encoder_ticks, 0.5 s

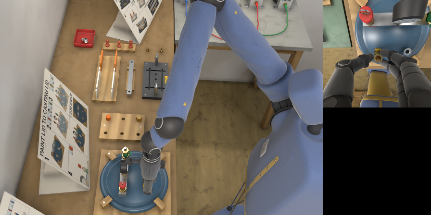R joints 138 4 -119 118 -46 31 -71, 553 136 108, 0 0 -100, 9 -100 0, 15, tips 0 -20 176, 15 17 178, -15 18 178. Torso joints 499. Base. Camera 467 826 1389, 6 -63 -77, -98 -19 7
3614,2091,697,3392,1527,2400,1242,15,0,-20,176,15,17,178,-15,18,178,499,0,0,2048

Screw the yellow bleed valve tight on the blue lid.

3566,2115,748,3388,1450,2381,1843,0,0,8,162,15,-4,169,-15,-6,168,500,0,0,2048
